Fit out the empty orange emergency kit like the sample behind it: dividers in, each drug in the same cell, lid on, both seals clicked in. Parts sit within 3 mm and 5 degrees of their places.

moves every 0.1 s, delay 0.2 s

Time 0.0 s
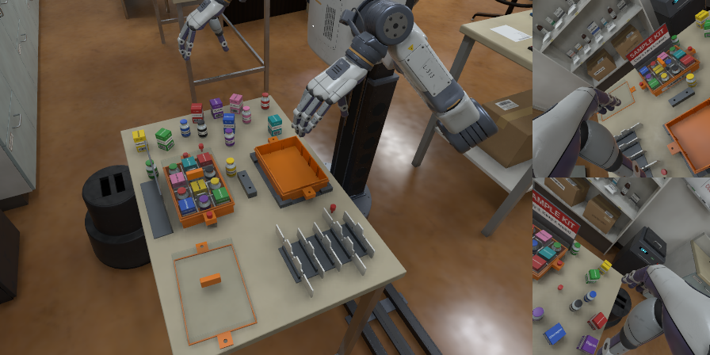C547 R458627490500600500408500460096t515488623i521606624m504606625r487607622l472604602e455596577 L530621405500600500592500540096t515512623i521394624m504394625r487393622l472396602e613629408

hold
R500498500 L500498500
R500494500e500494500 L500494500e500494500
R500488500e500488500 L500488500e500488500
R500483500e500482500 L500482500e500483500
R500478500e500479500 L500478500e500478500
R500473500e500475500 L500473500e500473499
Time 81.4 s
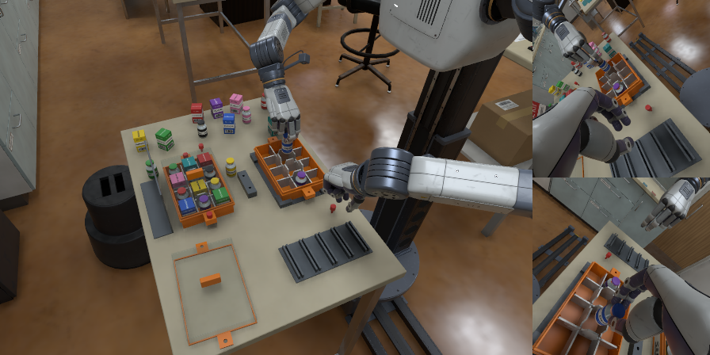C547 R516663441502600495539495408014t515529624i524558625m506559625r490543556l478542551e520619543 L545656376500600500535500406016t515468625i524438626m506438625r490460566l479461559e625592325

R500524500501500502500
R501531500501500501500
R500529500
R500523500
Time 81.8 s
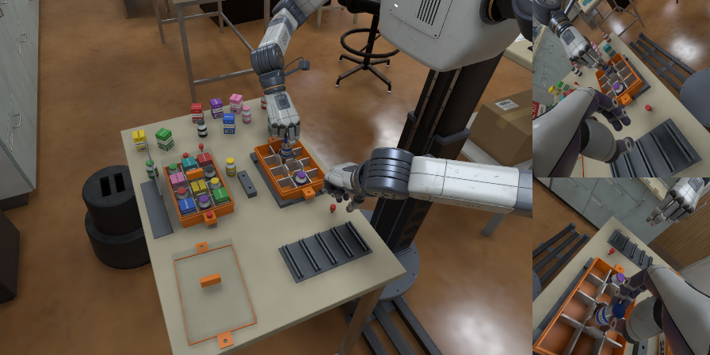C547 R516670441501600496539496408014t515529624i524558625m506559625r490543556l478542551e522621543 L545656376500600500535500406016t515468625i524438626m506438625r490460566l479461559e625592325

R500515500
R500507500
hold
R500500500
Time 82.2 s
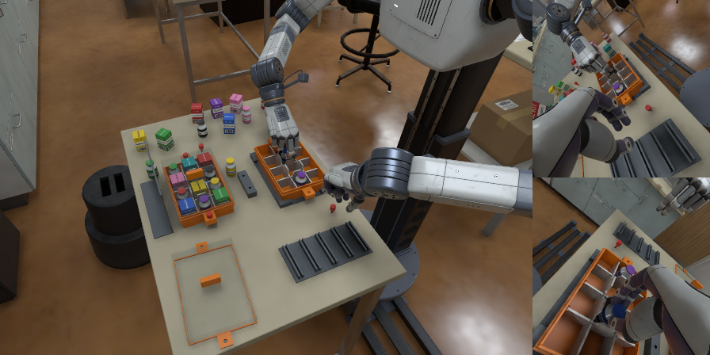C547 R516677441501600496539496408014t515529624i524558625m506559625r490543556l478542551e523623542 L545656376500600500535500406016t515468625i524438626m506438625r490460566l479461559e625592325

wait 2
Rt500507498i500497499m500497499
Rt499500500i500499500m500499500
Rt500498500i500502500m500502500
Rt500496500i500504500m500504500
Rt500496500
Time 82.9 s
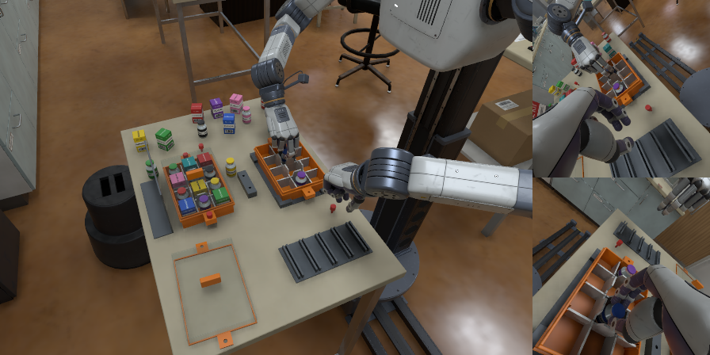C547 R516677441501600496539496408016t515529624i524559626m506560626r490543556l478542551e523623542 L545656376500600500535500406016t515468625i524438626m506438625r490460566l479461559e625592325

hold
Rt500496500
hold
Rt500495501
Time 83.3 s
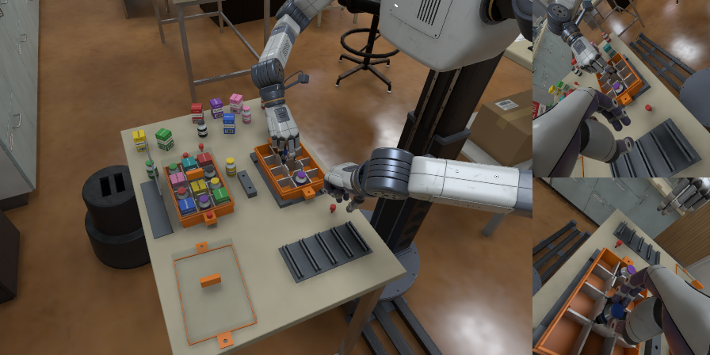C547 R516677440501600496539496408021t515527624i524563626m506563626r490543556l478542551e523623542 L545656376500600500535500406016t515468625i524438626m506438625r490460566l479461559e625592325

Rt500495501
R500498500t500494501
R500494501
R499490501t500494501
R499487500
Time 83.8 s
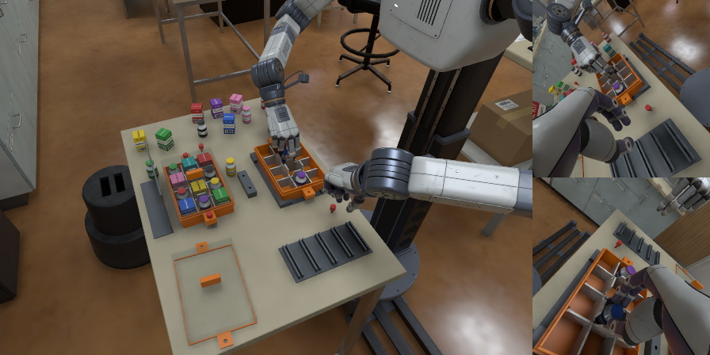C547 R516676440501600496539496408024t515524624i524563626m506563626r490543556l478542551e523622542 L545656376500600500535500406016t515468625i524438626m506438625r490460566l479461559e625592325

R500488500t500504500i499503500m500502500r500499502l500500502
Rt500506500r500498506l500499503
Rr500498504
Rt500503500i500501500r500497504l501498505
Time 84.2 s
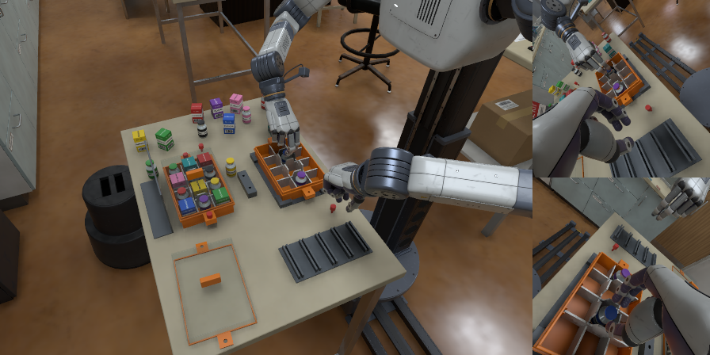C547 R516672441501600496539496408026t515524625i524565626m506565626r490542558l478541553e522621543 L545656376500600500535500406016t515468625i524438626m506438625r490460566l479461559e625592325

Rr500498504l501499503
R498499500t500496500i500505500m500506500l500500503
R489494501500502500500t500489500i500512500m500513500l500500502
R477490504500505500500r500500502l500499502
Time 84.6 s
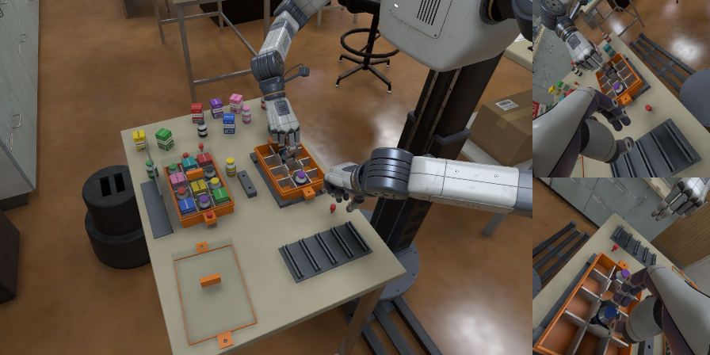C547 R516672441501600496539496408025t515526625i523567626m506567626r490539564l478540557e522621542 L545656376500600500535500406016t515468625i524438626m506438625r490460566l479461559e625592325

R460490507500511500500r500501502l501499502
R447492509500518500500
R439495511500525500500
R437497512501529500500
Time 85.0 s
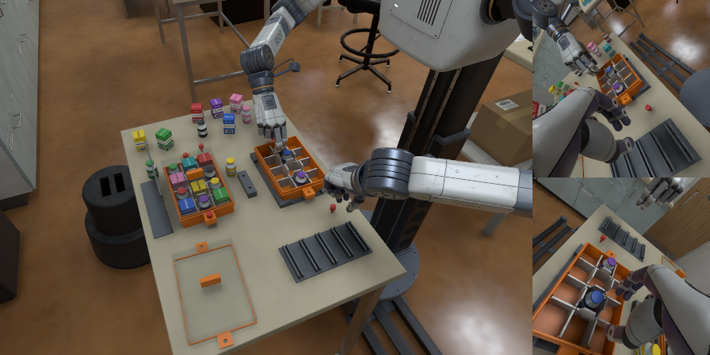C547 R501668443500600496525496403046t515516625i523578626m506578626r490540566l479539560e520618544 L545656376500600500535500406016t515468625i524438626m506438625r490460566l479461559e625592325

R437499511501530500500
R437499511500530500500
R437500511500530500500
R437501511500531501500
